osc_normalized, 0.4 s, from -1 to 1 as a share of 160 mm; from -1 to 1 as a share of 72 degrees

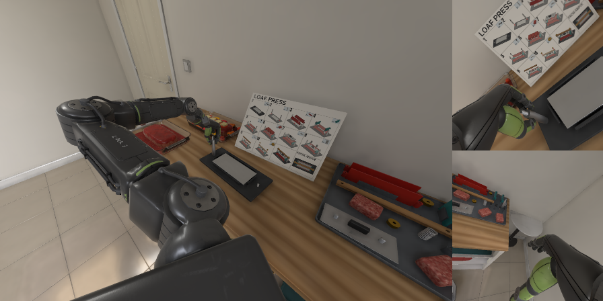R 278 -286 365, 0 0 -100, 100 0 0, 96, tips 15 -12 123, 21 106 124, 4 106 125, -13 107 122, -28 104 102. L 187 678 95, -1 1 -100, -93 -36 0, 8, tips 15 -32 124, 24 -57 126, 6 -53 124, -10 -40 62, -21 -40 55. Base. Head 71 37. Camera 47 83 501, 26 75 -60, 94 -33 0

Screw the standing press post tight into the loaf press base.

[0.001, 0.001, 0.000, 0.000, 0.000, 0.000, -1.00, 0.000, 0.000, 0.000, 0.000, 0.000, 0.000, 0.000, 0.000, 0.000, 0.000, 0.000, 0.000, 0.000, 0.000, 0.000, 0.008, -0.010, -0.009, -0.011, 0.014, -0.577, 1.00, 0.000, 0.000, 0.000, 0.000, 0.000, 0.000, 0.000, 0.000, 0.000, 0.001, -0.005, -0.025, -0.008, -0.009, -0.017, 0.000, 0.000, 0.000, 0.000, 0.000]
